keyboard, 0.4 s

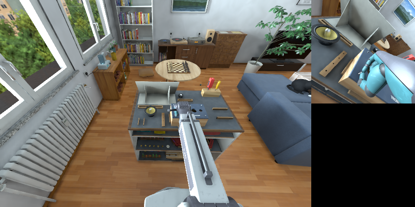R 169 722 630, 1 100 -1, 3 1 100, 0, tips 18 38 104, 20 54 103, 7 32 74, -8 29 67, -17 31 59. Base. Camera 879, 0 69 73, 100 0 0

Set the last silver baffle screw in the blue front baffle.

> f7 w1
